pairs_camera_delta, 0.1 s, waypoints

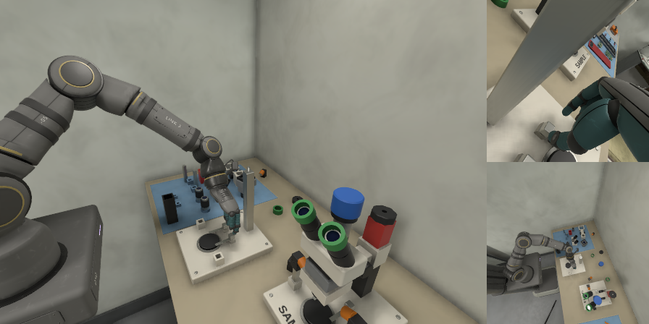R -33 175 622, 2 90 44, 47 38 -80, 15, tips 13 20 104, 13 59 105, 5 36 62. Base. Camera 1284, -1 -90 -44

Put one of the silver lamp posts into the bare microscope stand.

position x=+0 y=-25 z=-12 rotation rx=-0.1 ry=-4.9 rz=-2.4 grip=-2 thumb thumb_x=+0 thumb_y=+3 thumb_z=+0 index index_x=+0 index_y=-3 index_z=-1 middle middle_x=+0 middle_y=+0 middle_z=+0 | base forward=+0 left=+0 turn_left=+0.0
